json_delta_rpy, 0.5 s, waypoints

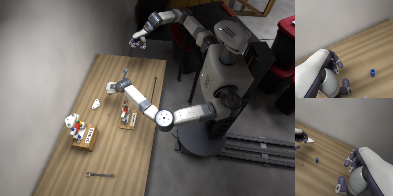R 533 -289 279, 10 30 -95, 98 -20 4, 15, tips 18 25 107, 17 68 108, 7 43 74, -10 40 66, -21 39 59. L 706 -73 119, -4 -33 -94, -96 26 -5, 18, tips 17 -24 106, 17 -70 107, 6 -43 74, -10 -40 66, -22 -39 59. Base. Camera 477 712 1157, 1 -56 -83, -100 4 -4

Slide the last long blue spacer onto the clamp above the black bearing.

{"right": {"position": {"x": 0.2, "y": 0.0, "z": -0.3}, "thumb": {"thumb_x": 0.0, "thumb_y": -0.7, "thumb_z": -0.1}, "index": {"index_x": 0.4, "index_y": 0.4, "index_z": 0.1}, "middle": {"middle_x": 0.0, "middle_y": -0.1, "middle_z": 0.0}, "ring": {"ring_x": 0.0, "ring_y": 0.1, "ring_z": 0.2}, "little": {"little_x": 0.3, "little_y": 0.0, "little_z": 0.0}}, "left": {"position": {"x": -12.1, "y": -81.5, "z": -68.9}, "rotation": {"roll": -2.4, "pitch": 0.5, "yaw": 12.8}, "thumb": {"thumb_x": -0.4, "thumb_y": 0.6, "thumb_z": 0.4}, "index": {"index_x": -0.2, "index_y": -0.2, "index_z": 0.3}, "middle": {"middle_x": 0.0, "middle_y": -0.2, "middle_z": -0.8}, "ring": {"ring_x": 0.0, "ring_y": -0.1, "ring_z": 0.0}, "little": {"little_x": 0.7, "little_y": 0.0, "little_z": -0.6}}, "base": {"forward": 0.0, "left": 0.1, "turn_left": 0.0}}
